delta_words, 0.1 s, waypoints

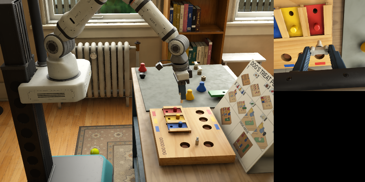R 196 621 1205, 13 99 2, -8 -1 100, 38. Base. Camera 751, 0 45 89, 100 0 0

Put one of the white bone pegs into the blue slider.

R left 21 down 1 near 56 tipnear 1 ccw 1 close 9 B500500500
